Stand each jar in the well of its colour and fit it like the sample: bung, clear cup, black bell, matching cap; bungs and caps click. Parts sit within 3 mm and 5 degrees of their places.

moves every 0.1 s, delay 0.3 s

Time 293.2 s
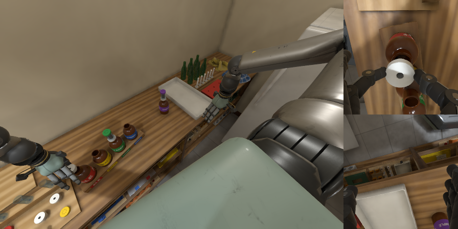C552 R563640360500600500414501448126t500425645i523574647m500574647r477574647e608524318 L377648283500600500440500580036t500527644i523422645m500474646r477411640e358547218

L500510499
L500511498
L500507498
L500502499
hold
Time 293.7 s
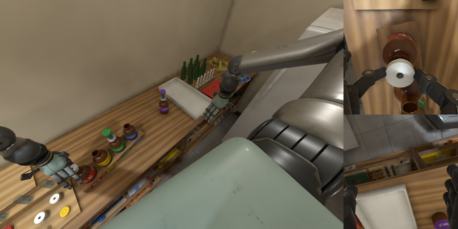C552 R563640360500600500414501448126t500425645i523574647m500574647r477574647e608524317 L376653284500600500440500580036t500527644i523422645m500474646r477411640e359550219

hold
L500504499
L500508499
L500506499
hold
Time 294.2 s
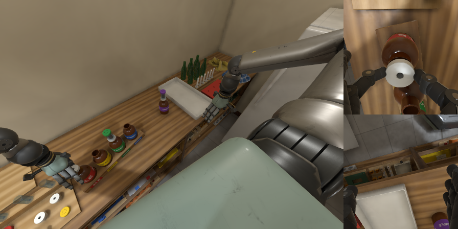C552 R563640360500600500414500448126t500425645i523574647m500574647r477574647e608524318 L376654284500600500440500580036t500527644i523422645m500474646r477411640e359550220

Lt500474490m500540481
Lt500470487m500545475
L500500499t500466484m500550470
hold
hold
hold
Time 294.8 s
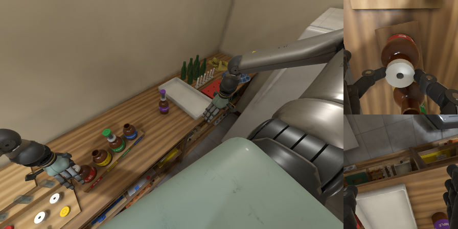C552 R563640360500600500415500448126t500425645i523574647m500574647r477574647e607525318 L376656284500600500440500580035t500527644i523422645m500474646r477411640e358551220

L500499499
hold
hold
hold
Lt500468486m500548472
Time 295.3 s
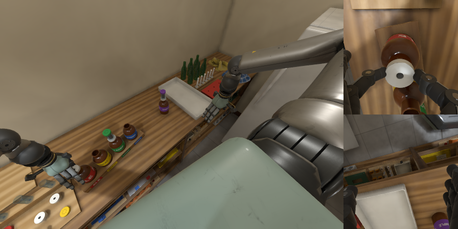C552 R563640360500600500414501448126t500425645i523574647m500574647r477574647e607525318 L376655284500600500440500580035t500526644i523422645m500474646r477411640e359551220

Lt500484495m500526491
Lt500501500m500501500
Lm500500501
Lt500501500m500501500
Lm500501500
Lt500501500m500500499
Lt500505500i500497499m500496499r500498499
Lt500508500i500486492m500494499r500494495
